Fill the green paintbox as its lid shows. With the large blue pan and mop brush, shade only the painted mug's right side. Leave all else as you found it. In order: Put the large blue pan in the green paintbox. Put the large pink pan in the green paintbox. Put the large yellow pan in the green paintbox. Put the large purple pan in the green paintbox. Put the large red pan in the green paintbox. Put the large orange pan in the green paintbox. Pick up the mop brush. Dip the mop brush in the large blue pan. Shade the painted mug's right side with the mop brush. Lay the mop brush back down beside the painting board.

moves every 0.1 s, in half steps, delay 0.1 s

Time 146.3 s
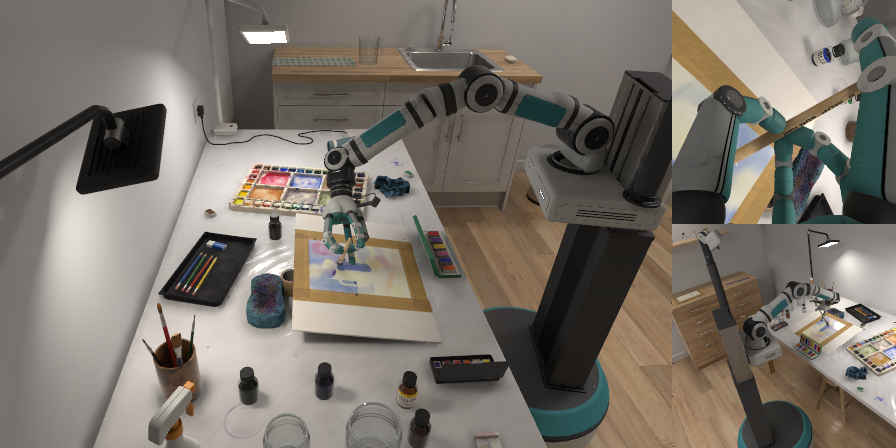C533 R512683496506563422400499491007t500489631i589471645m507509632r493509632l406469643e597593557

R507478505
R504486502
hold
hold
R521508493513486506500
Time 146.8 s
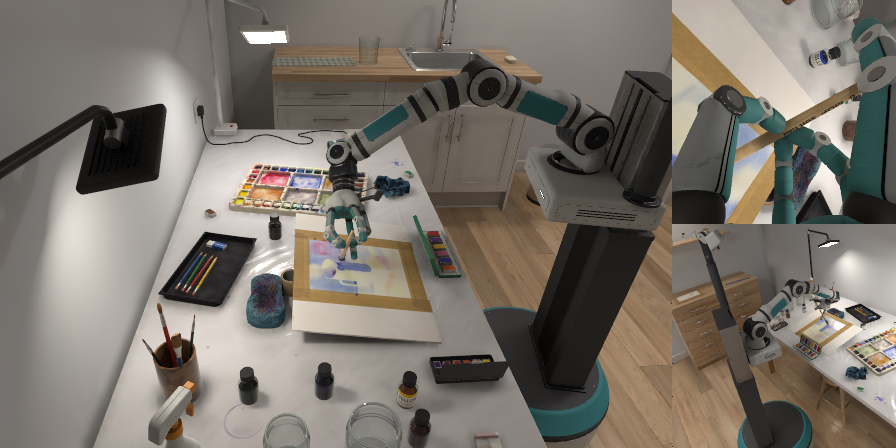C533 R513679497506563422400499491007t500489631i589471645m507509632r493509632l406469643e598590557

R539520484525474511500
R547524478529470514500t500511491m498492494r502492494
R547526482530468515500
R548528487531468514500
R547532494531468514500
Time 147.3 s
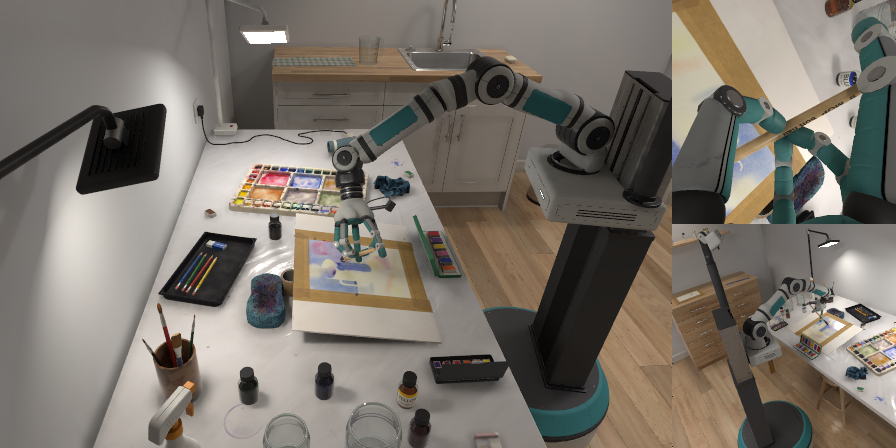C533 R522685493514578439405493469007t500489631i589471645m507509632r493509632l406469643e601586551

R546536499531468514500
R545534502531468514500
R544536505530468513500
R543536510529468514500
R539538517530468515500
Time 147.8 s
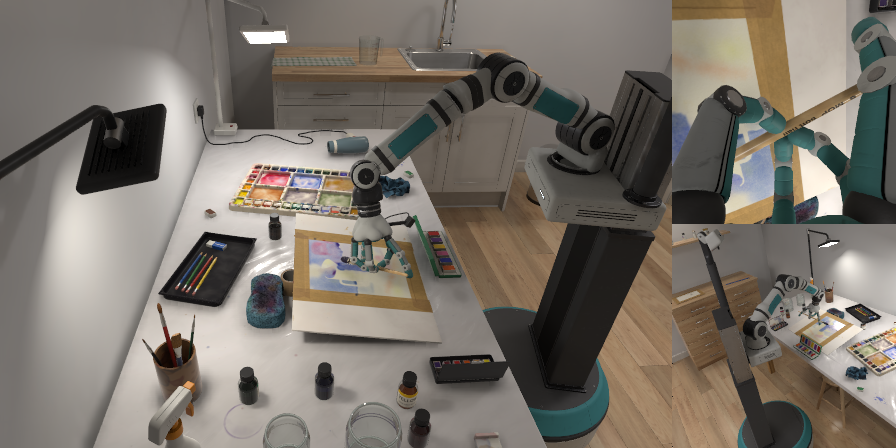C533 R535697494516594471422494437007t500489631i589471645m507509632r493509632l406469643e606581541

R538538522531468514500
R535538526531468514500
R533534530530470515500
R530532533530470515500
R525532536531470514500
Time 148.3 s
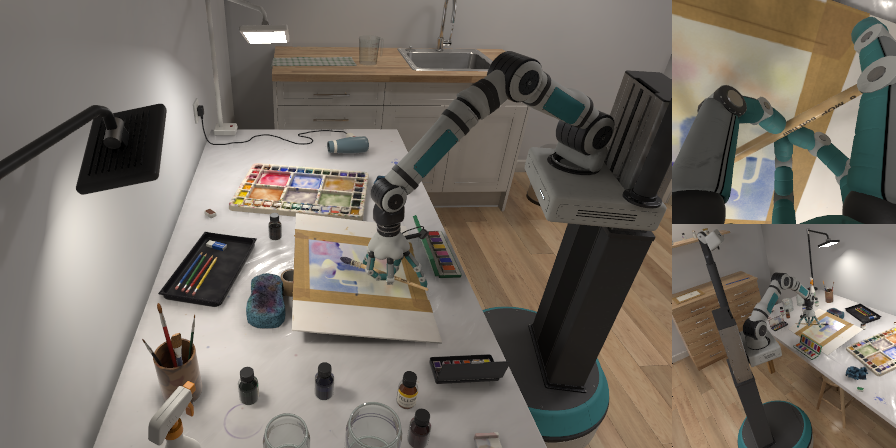C533 R543707501508600499442504418007t500489631i589471645m507509632r493509632l406469643e610579535

R523530536528472512500
R520526530522476510500t500510492r502491494
R512522521514486508500
R506520510507494505500
R501518506
